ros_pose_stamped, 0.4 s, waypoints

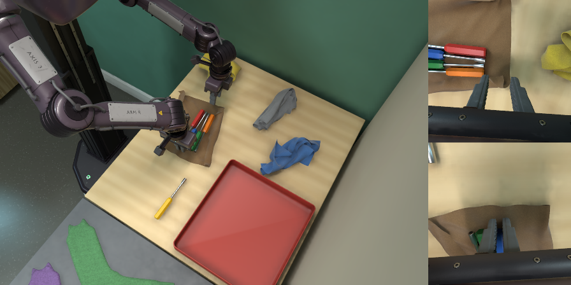R 402 -41 818, 0 10 -99, -100 -7 -1, 8. L 407 166 870, -3 -10 -99, -9 99 -9, 32. Base. Camera 799 -510 1957, -24 42 -88, 85 53 2
right_pose: {position: {x: 0.4018, y: -0.0406, z: 0.8176}, orientation: {x: -0.730, y: 0.682, z: 0.035, w: 0.037}}
right_gripper: {position: 0.0085}
left_pose: {position: {x: 0.4074, y: 0.1659, z: 0.8701}, orientation: {x: 0.043, y: -0.998, z: 0.048, w: 0.018}}
left_gripper: {position: 0.0316}
base: {forward: 0.0000, left: 0.0000, turn_left: 0.000}

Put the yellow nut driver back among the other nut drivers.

right_pose: {position: {x: 0.4035, y: -0.0518, z: 0.8470}, orientation: {x: -0.729, y: 0.682, z: 0.034, w: 0.038}}
right_gripper: {position: 0.0092}
left_pose: {position: {x: 0.4221, y: 0.1708, z: 0.8667}, orientation: {x: 0.125, y: -0.991, z: 0.036, w: 0.006}}
base: {forward: -0.0001, left: -0.0001, turn_left: 0.000}
